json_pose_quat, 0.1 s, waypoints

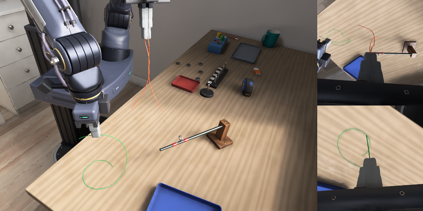R 288 -440 884, 2 2 -100, -36 93 2, 0. L 359 -256 1093, 9 -14 -99, 77 64 -2, 0. Camera 531 -775 1300, -18 76 -63, 96 28 6
{"right": {"position": [0.288, -0.440, 0.884], "rotation": [0.011, -0.181, 0.983, 0.010], "gripper": 0.000}, "left": {"position": [0.359, -0.256, 1.093], "rotation": [0.073, 0.422, 0.902, -0.045], "gripper": 0.000}}

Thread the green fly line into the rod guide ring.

{"right": {"position": [0.288, -0.439, 0.884]}, "left": {"position": [0.359, -0.257, 1.094], "rotation": [0.076, 0.419, 0.904, -0.045], "gripper": 0.001}}
